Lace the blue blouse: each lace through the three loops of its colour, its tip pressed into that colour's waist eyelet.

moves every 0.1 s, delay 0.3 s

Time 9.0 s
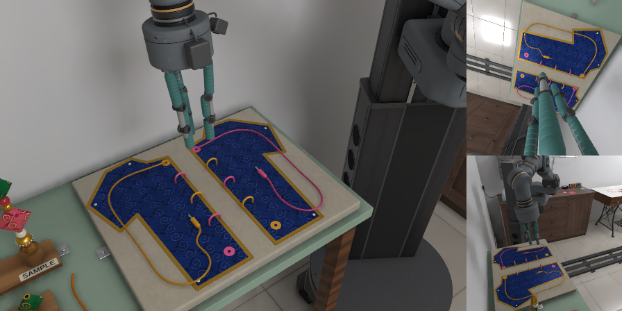C542 R481624399509599487402507481030e532541407

R499502490495465505500
R499501492496473504500
R500500494497482502500
R499500496498487502500e497495500
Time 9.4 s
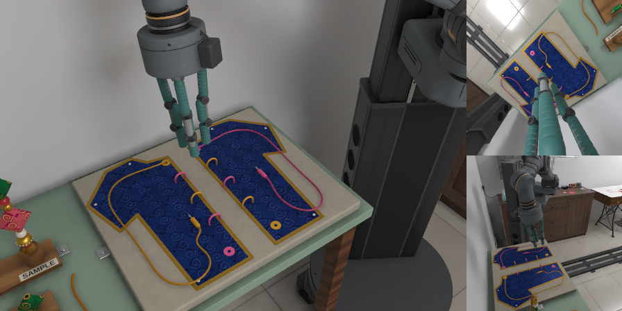C542 R481625395510598486422499437030e531540406

R498501496498487502500e492479506
R499501496498487502500e488472511
R499500499498488501500e489477515
R500499498499490501500e491483515
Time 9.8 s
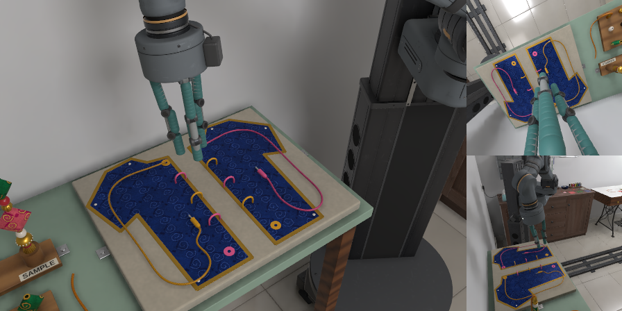C542 R480625392511598485445493417030e528536406

R501500498499494501500
R501500498499497501500
hold
hold
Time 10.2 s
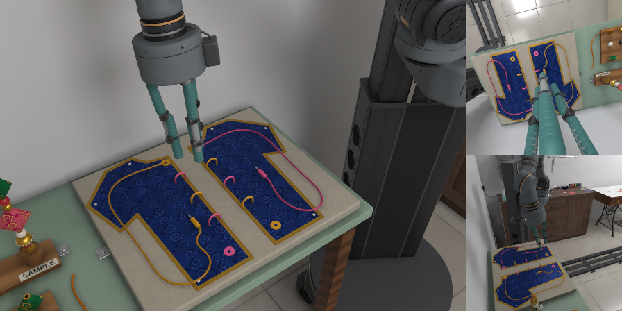C542 R480625392511598485458491410030e525528411

hold
hold
R500502500
R500507500e499505503
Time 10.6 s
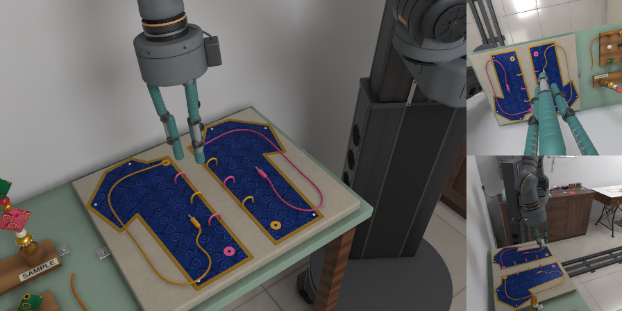C542 R480625391511598485459491409030e525528411

R500513500e499512503
R500518500e500519501
R500523499e500522500
R500528499e498524500
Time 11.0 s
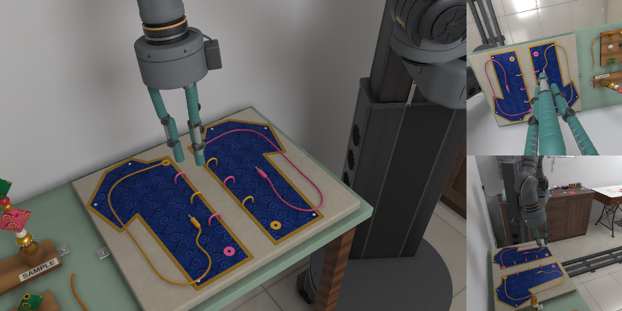C542 R480628391511598485458491409030e524531412

R500525500e499523500
R500523501e500522500
R500521501e500521500
R501521500e500521500
